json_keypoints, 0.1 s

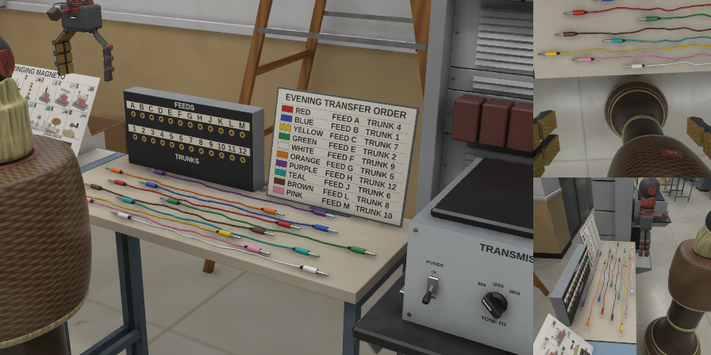R 386 167 382, -1 -1 -100, 15 -99 0, 132. Base. Camera -649 -1320 803, 70 61 -36, 65 -76 -1
{"arm": {"points": [387.5, 168.2, 502.3, 374.6, 242.6, 381.9, 397.5, 92.3, 382.6]}, "base": [0.0, 0.0, 0.000]}

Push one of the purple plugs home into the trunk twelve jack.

{"arm": {"points": [392.0, 164.4, 501.2, 378.9, 239.0, 381.0, 401.5, 88.7, 381.4]}}
